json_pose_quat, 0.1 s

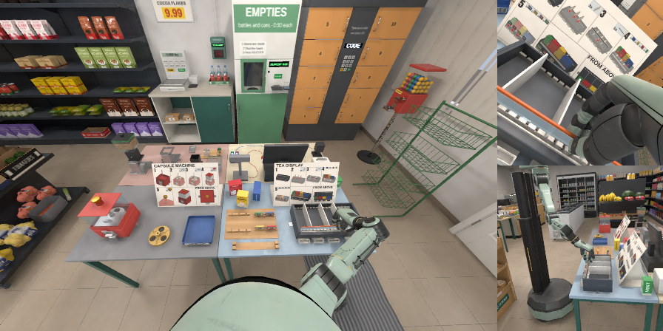R 595 -427 123, 4 -2 -100, 99 10 4, 0, tips 19 47 149, 31 64 150, 8 66 150, -13 52 67. Base. Head 6 43. Camera 113 7 975, 73 7 -68, 10 -100 0
{"arm": {"position": [0.595, -0.427, 0.123], "rotation": [0.021, 0.670, 0.742, 0.006], "gripper": 0.000, "thumb": [0.019, 0.047, 0.149], "index": [0.031, 0.064, 0.150], "middle": [0.008, 0.066, 0.150], "ring": [-0.013, 0.052, 0.067]}, "base": [0.000, 0.000, 0.000], "head": [0.099, 0.752]}

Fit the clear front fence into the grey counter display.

{"arm": {"position": [0.594, -0.427, 0.124], "rotation": [0.027, 0.673, 0.739, 0.006], "thumb": [0.021, 0.062, 0.144], "index": [0.029, 0.056, 0.147], "middle": [0.007, 0.059, 0.147]}, "head": [0.099, 0.754]}
